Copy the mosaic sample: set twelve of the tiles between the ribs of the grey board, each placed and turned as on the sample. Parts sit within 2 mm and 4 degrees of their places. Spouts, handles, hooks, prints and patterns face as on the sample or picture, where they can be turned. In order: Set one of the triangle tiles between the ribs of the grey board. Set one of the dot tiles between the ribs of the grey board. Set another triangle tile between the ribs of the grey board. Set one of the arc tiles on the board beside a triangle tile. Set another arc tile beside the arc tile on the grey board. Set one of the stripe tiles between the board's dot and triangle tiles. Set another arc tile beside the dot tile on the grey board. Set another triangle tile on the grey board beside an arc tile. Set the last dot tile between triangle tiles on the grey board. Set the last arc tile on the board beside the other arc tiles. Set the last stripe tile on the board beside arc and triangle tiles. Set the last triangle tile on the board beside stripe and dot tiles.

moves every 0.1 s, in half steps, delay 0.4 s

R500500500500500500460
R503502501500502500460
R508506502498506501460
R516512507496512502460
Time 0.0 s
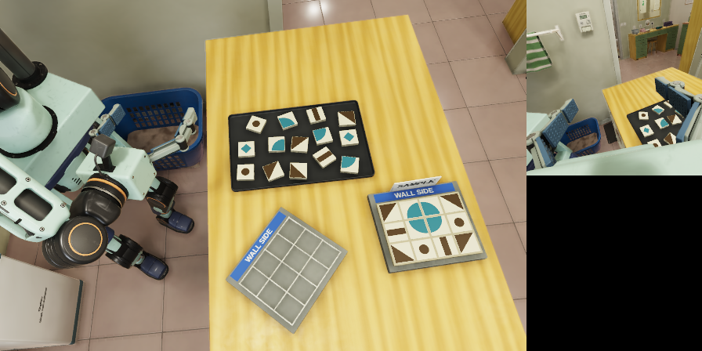C564 R439629353521523595598490480138e373554327

R526518513496520502460
R537524518495528503460
R546530521493534504468
R549534523492538507500
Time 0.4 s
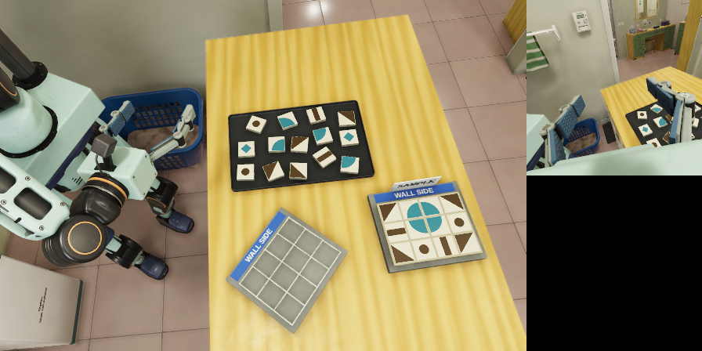C564 R440630353524524594597491477109e372554328

R549534523492538507500
R550534525494538506500
R550536525495538507500
R549536523493538508500
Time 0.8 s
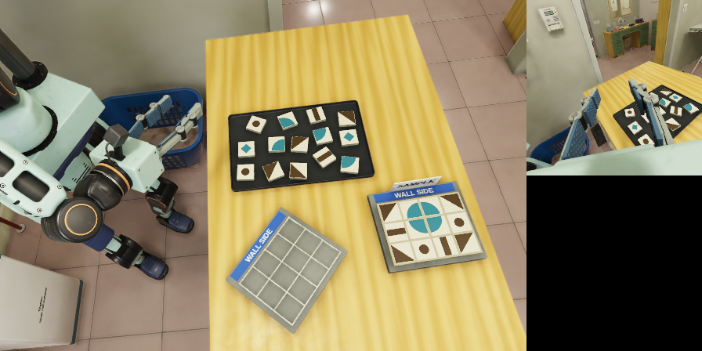C564 R449635357543528586590492457056e371551332

R552536524493538508500
R552536524495538507500
R553536526498538508500
R553538526498540508500
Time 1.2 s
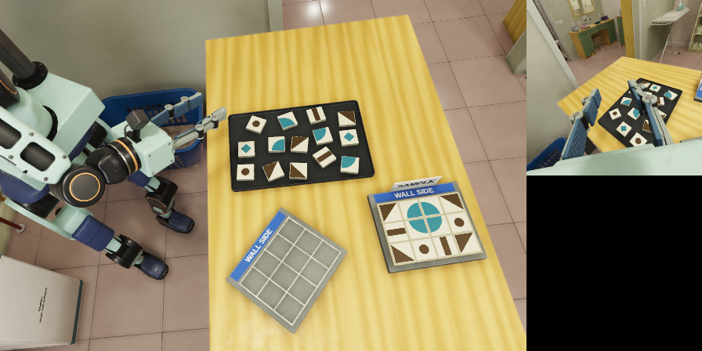C564 R460643362564534569575494434056e370548338

R553538526496540509500
R553540526496538509500
R555540525499538510500
R544534522499532507500
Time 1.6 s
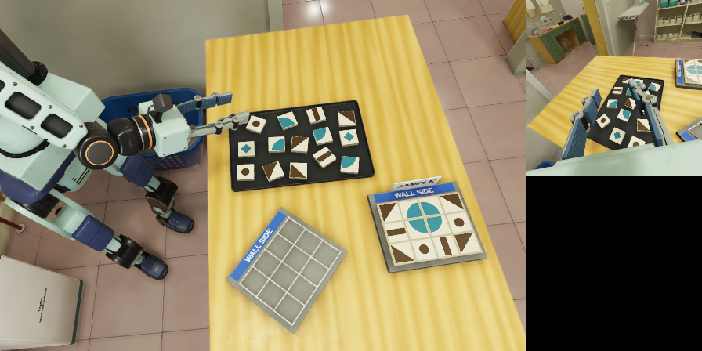C564 R471651368578540548553496416056e373547343

R526520513500520504500
R516510505499512503500
R511514503499508503500e521504534
R510520506499508503500e523502567
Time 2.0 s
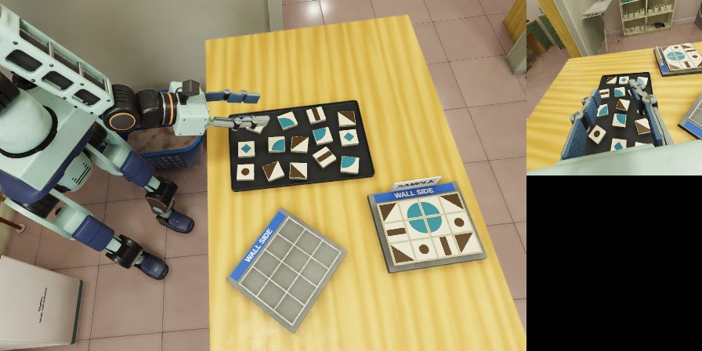C564 R483660373585546524528498404056e382549350

R514510508499508503500e519500592
R513506507499508503500e515502599
R511510503499510503500e515510601
R514508504498510501500e510516606
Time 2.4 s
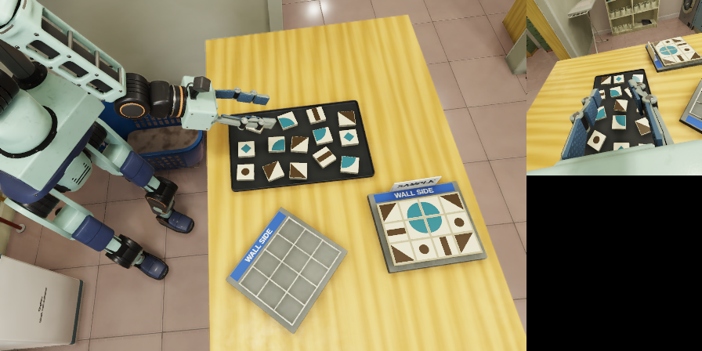C564 R486664374586548516519498402056e388550355

R515510506498510501500e509528620
R517512506500512500500e505538639
R521512509498514501500e500552637
R521510509498514501500e494554622
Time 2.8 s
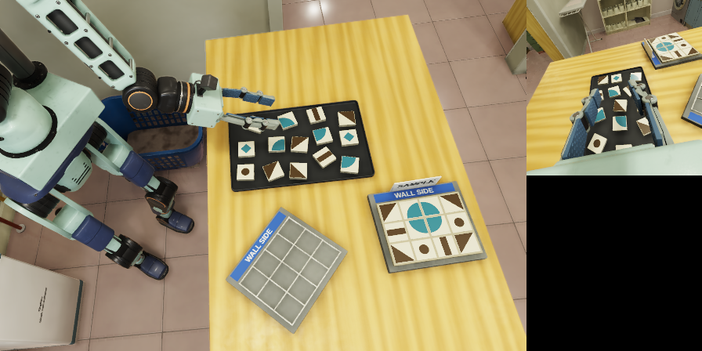C564 R489666375586550511513499401056e392551376

R520512507501514502500e492558607
R521516509501514502500e493562595
R526524511499518503500e490576599
R533534514499524503500e490592602
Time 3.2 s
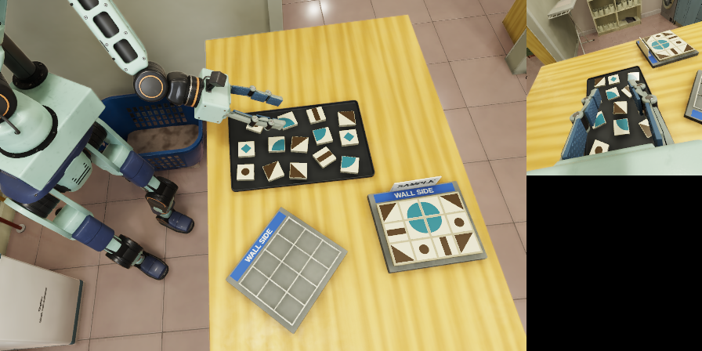C564 R492668377586551505506499400056e393559403

R527534512499520503500e493580575
R515528506501512502500e497556545
R504516500e499532523
R500508500e499520514
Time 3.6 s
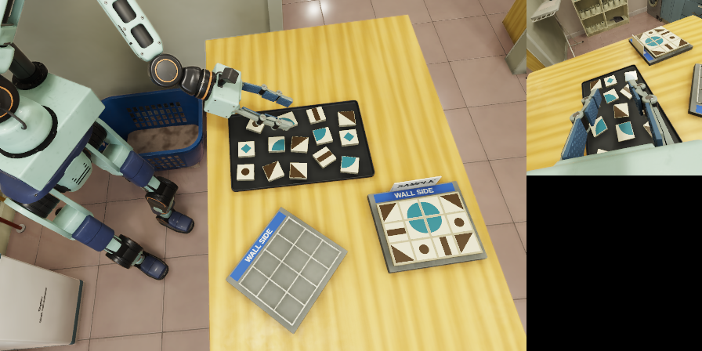C564 R498673379584553494493500400056e392573424

hold
R500502500
hold
hold
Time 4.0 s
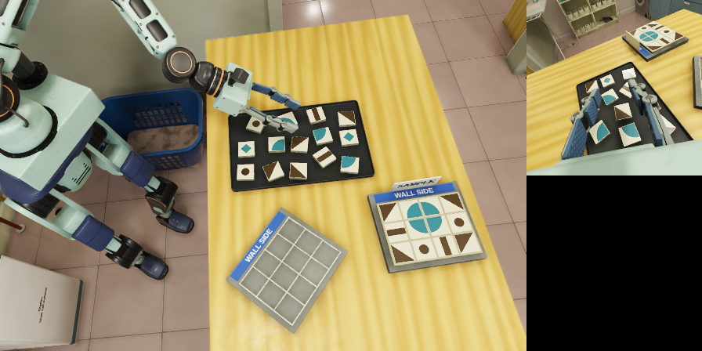C564 R501678381583554488485500401056e392586435

R503514501499500503500e502516508
R504530500500500504500e509538516
R511556499502500508500e520560519
R514576497503500510500e535562506
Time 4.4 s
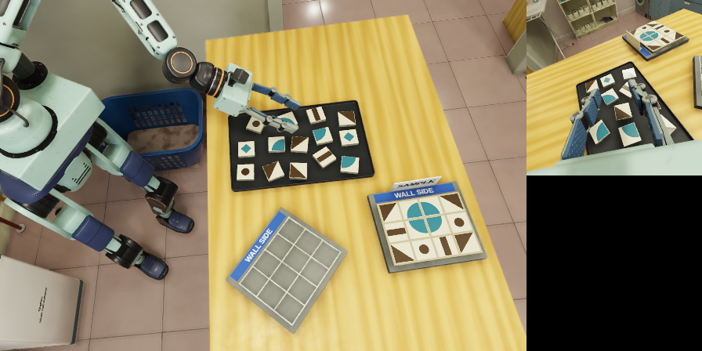C564 R501678381583554488485500401056e392587436

R514588497501500511500e542554493
R512586498503500510500e538548490
R508562498502500508500e527536492
R504536498
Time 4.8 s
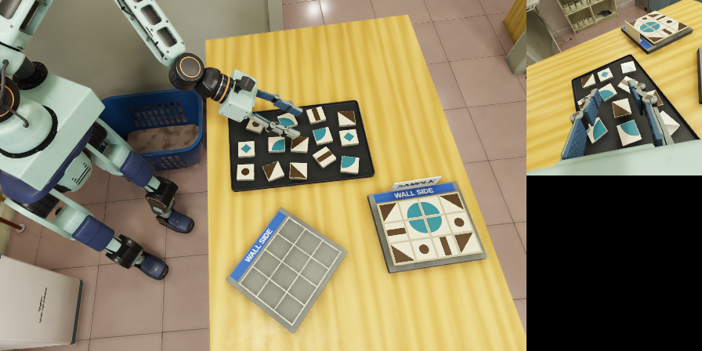C564 R503687381580558488485500401056e394595439

R500514500501500502500
R501506502
hold
hold
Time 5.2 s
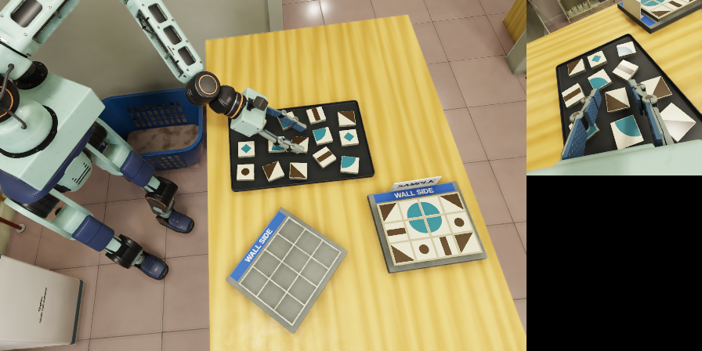C564 R505703380576563489485501401056e402605437

hold
R500510500
R500518500
R500516500
R498510501
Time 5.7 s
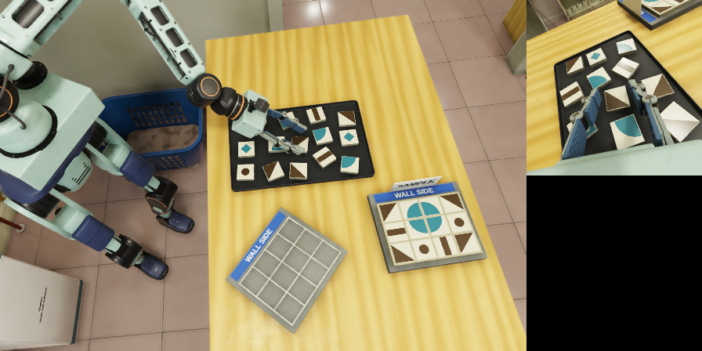C564 R505704380576564489485501401056e403607437

hold
hold
hold
R500500500500500500480
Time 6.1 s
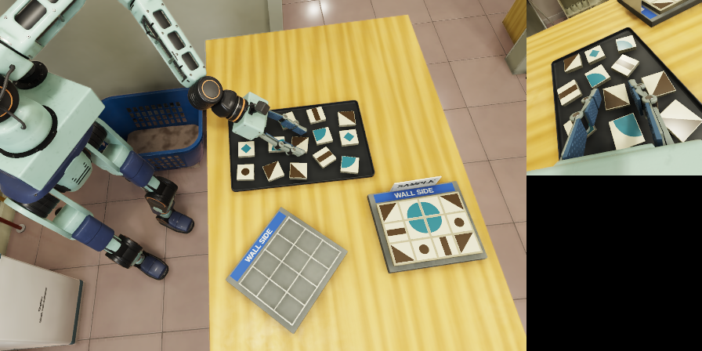C564 R505707380576564489485501401056e403609437

hold
hold
hold
hold
hold
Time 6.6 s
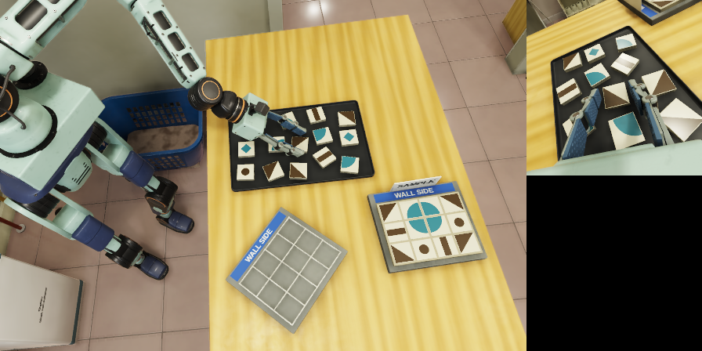C564 R505707380576564489485501401056e403610437

R502498499
R502488499
R498476496500498500500
R490464478500492500500
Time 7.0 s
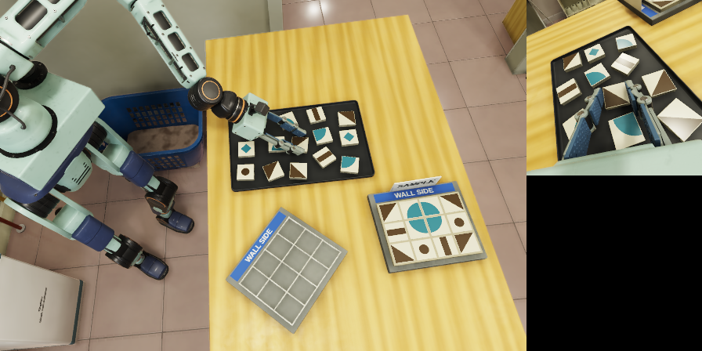C564 R505708380576564489485501401044e403610437

R484458454500486500500
R478462427500478500500
R471470409500470500500e559494433
R467478397500466500500e571508418
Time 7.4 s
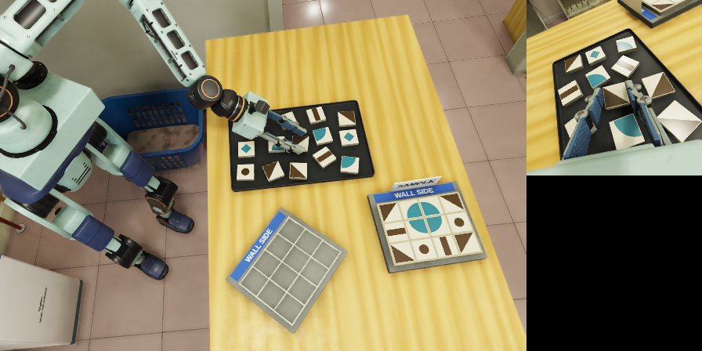C564 R505706380576564489485501401044e403607437

R465484394501466502500e576516401
R467490397501468502500e573522392
R466492396500466500500e568524378
R467494397500466500500e558528372
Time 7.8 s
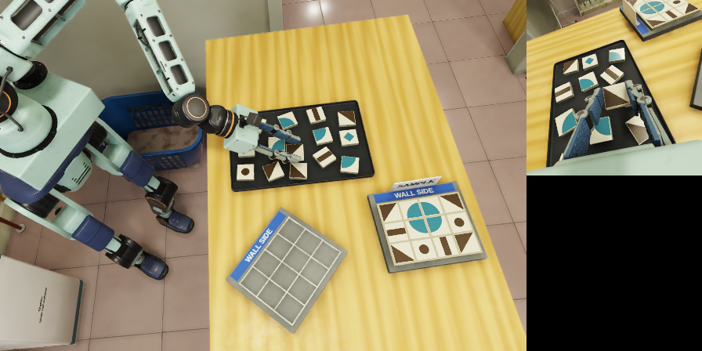C564 R500697366577564501501500400044e411602427

R466496396500466500500e548538367
R466498396502468499500e536540362
R466502396502468499500
R466504396500466500500e504514345
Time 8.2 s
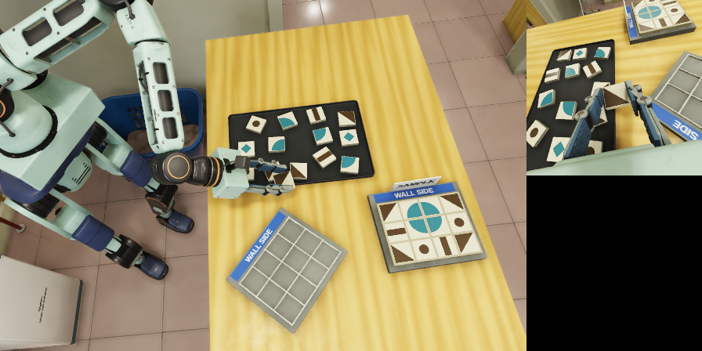C564 R493694343574564521527500404044e426606403

R467508397499468498500e486498341
R465508394499468498500e468492337
R467514399499470498500e455500347
R471518409499474498500e449514366
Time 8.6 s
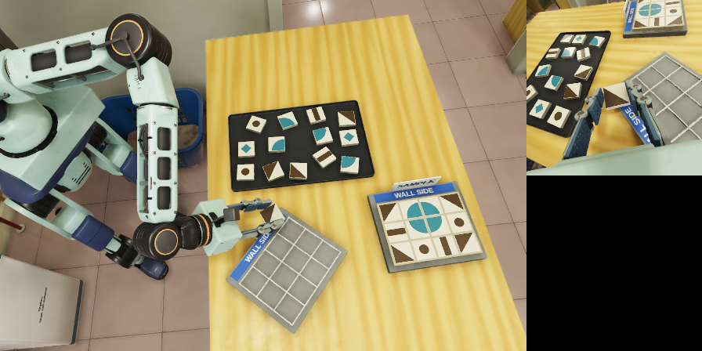C564 R485693320566564539551501414044e434615372

R477522426499478498500e452532392
R487520455497486499500
R493518479
R499510494500500500500
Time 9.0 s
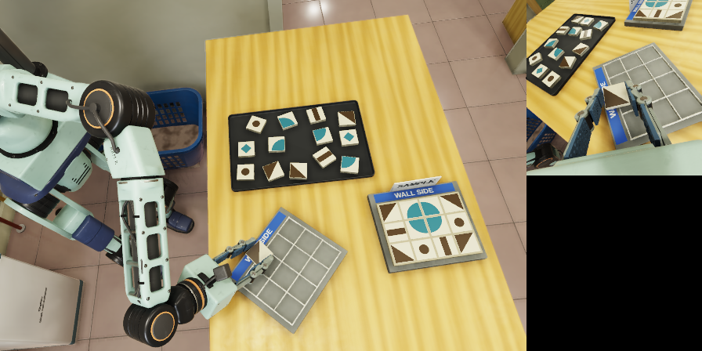C564 R478696298554563555571501429044e428615337

R501506497500500500500
hold
hold
hold
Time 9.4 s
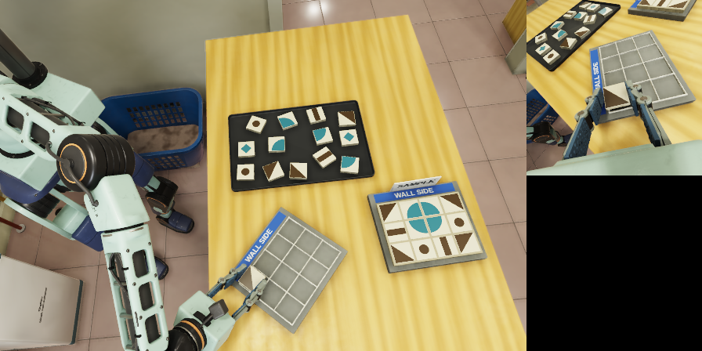C564 R474700286548564560578500438044e420621322

R504502503
R506506503500498500500
R505510502
R502512499
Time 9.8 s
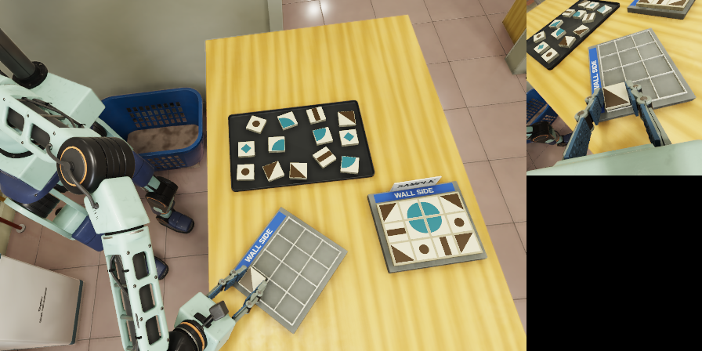C564 R474701286548564561578500438044e420622321

R500510500
hold
R500502500
hold
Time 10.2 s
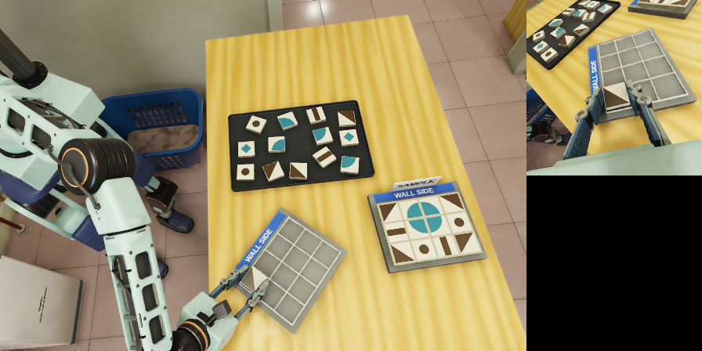C564 R475702286547564561579500439044e420623321

hold
hold
R500500500500500500511
hold
hold
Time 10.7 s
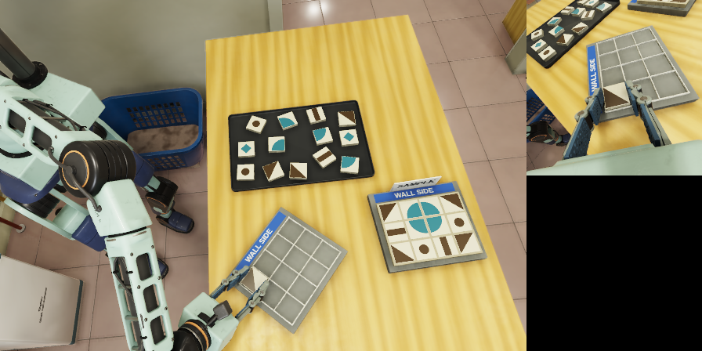C564 R475704286547564561579500439044e420623321

hold
hold
hold
R500490504500502500500
R500480512498504501500
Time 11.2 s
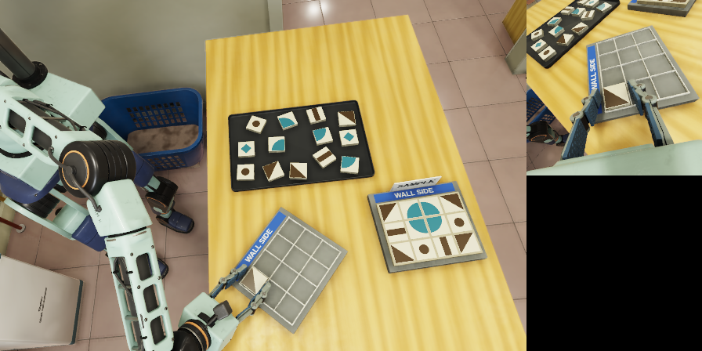C564 R475704286547564561579500439055e420623321

R497470531498512501500
R494466556499520503500e534434582
R492468582499528503500e536422611
R492476598497534504500e527418624
R491484603497536504500e513418627
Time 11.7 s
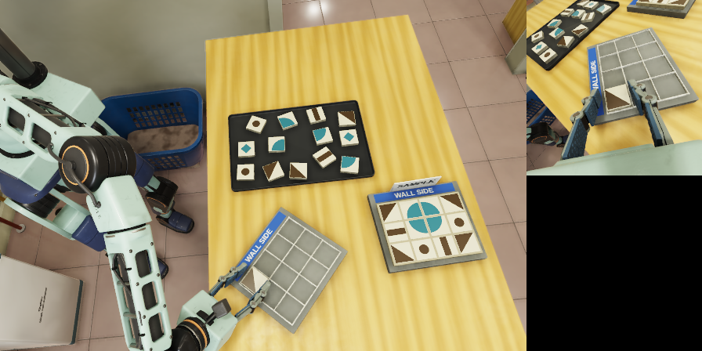C564 R475702287548564560578500437055e421621323

R489490604497536504500e500428625
R488496607500536504500e491436626
R488500607500538504500e480442625
R491506603500538504500e469446622
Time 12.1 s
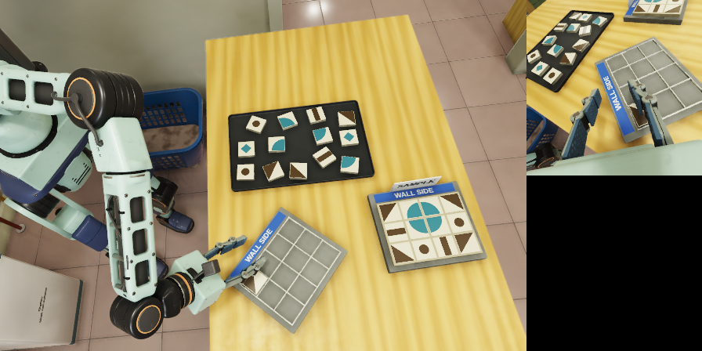C564 R474696301558565550566500424055e428604345

R491510603500536504500e461456620
R491514603500536504500e451462623
R490520602500536504500e445472619
R491528587500532504500e451488602
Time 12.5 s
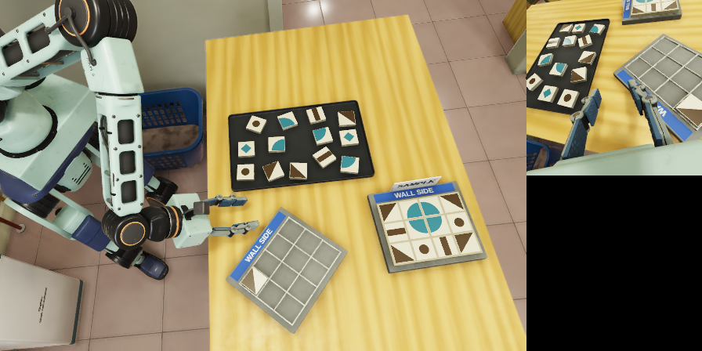C564 R471694324568567530541500409055e426589373

R494532567499524503500e465504581
R496528539501514502500e483514548
R499522519501508502500e496516525
R500512504e502510508
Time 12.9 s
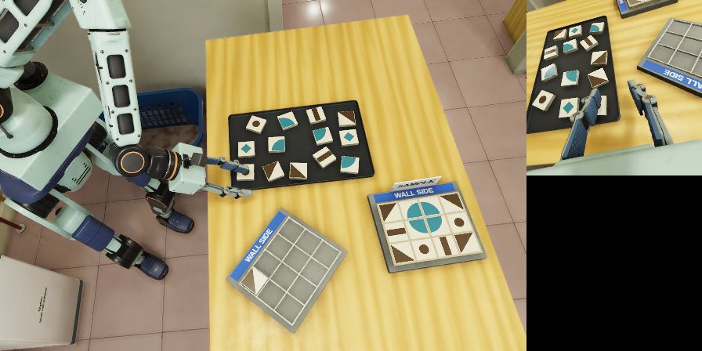C564 R469697350572569508510500401055e416581400

R501506502e503504501
R500502500
hold
hold
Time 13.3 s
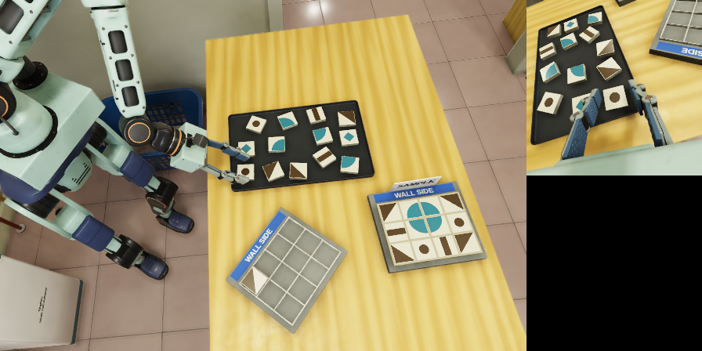C564 R468703360571570498497501400055e411583412

R501502502
R502508504
R503512505
R502512504501498497500
R501508502
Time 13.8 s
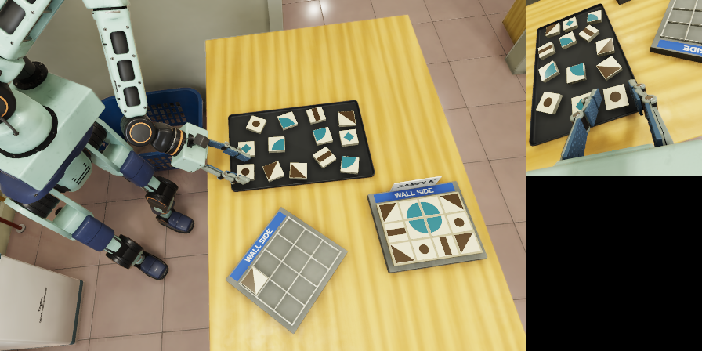C564 R468704360571571498497501400055e412584412

R500504500500500500500
hold
R500500500
hold
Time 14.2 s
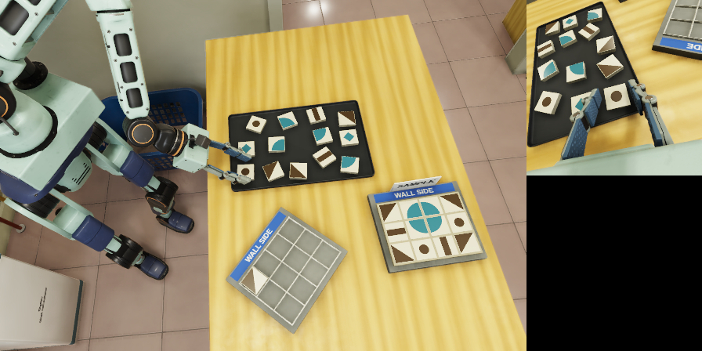C564 R468706361571570499498501400055e413586413

hold
R500500500500500500481
hold
hold
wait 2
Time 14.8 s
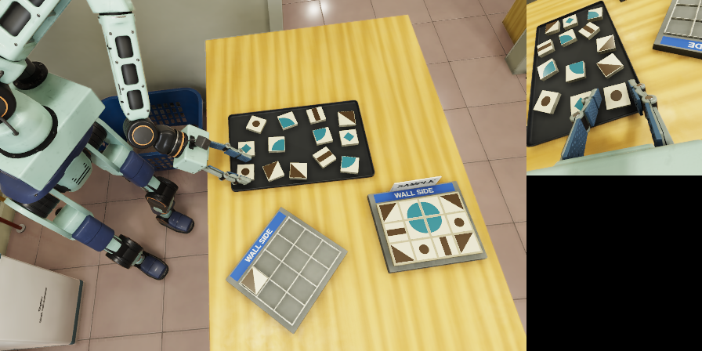C564 R468707361571570499498501400055e413587413

hold
R502494499
R500484500
R503472489500502500500
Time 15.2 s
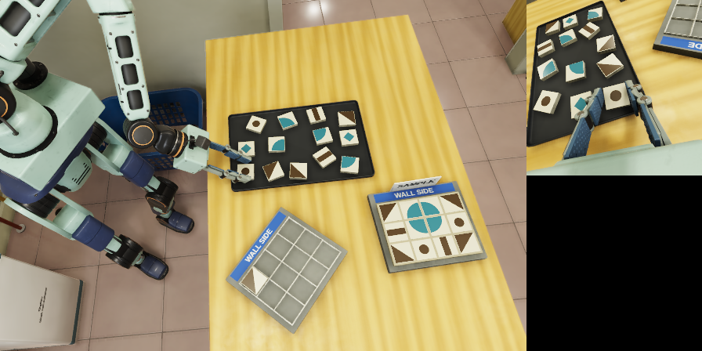C564 R468707361571570499498501400044e413587413

R512460473500506500500
R522456449500512500500
R533460423500518500500
R539470410500522500500e511484458
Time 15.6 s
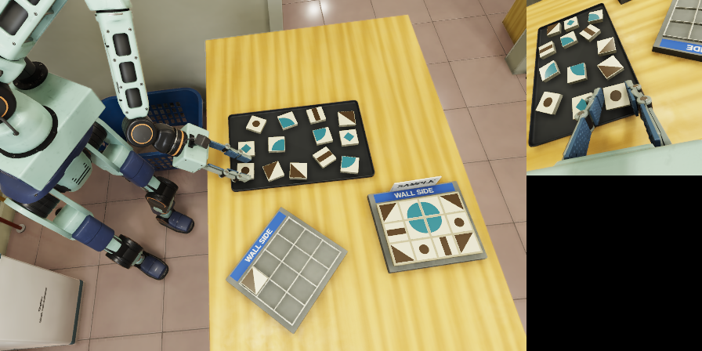C564 R469704361571570499498501400044e412585412

R543478403500524500500e516494459
R541484404500524500500e518500458
R542486402500524500500
R542490402498524501500
